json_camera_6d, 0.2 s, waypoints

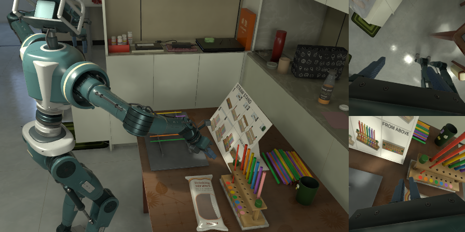R 163 171 1413, 61 63 48, 55 10 -83, 14. L -547 -396 1891, -5 85 52, 66 42 -62, 110. Base. Camera 1766, 4 -85 -52
{"right": {"position": [0.163, 0.171, 1.413], "rotation": [0.569, -0.773, 0.283, 0.548, 0.099, -0.831], "gripper": 0.014}, "left": {"position": [-0.547, -0.396, 1.891], "rotation": [0.749, -0.316, 0.583, 0.661, 0.416, -0.624], "gripper": 0.110}, "base": [0.000, 0.000, 0.000]}

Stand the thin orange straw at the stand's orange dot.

{"right": {"position": [0.131, 0.149, 1.461], "rotation": [0.305, -0.741, 0.599, 0.712, -0.241, -0.660], "gripper": 0.014}, "left": {"position": [-0.547, -0.396, 1.891], "rotation": [0.749, -0.316, 0.583, 0.661, 0.416, -0.625], "gripper": 0.110}, "base": [0.000, 0.000, 0.000]}
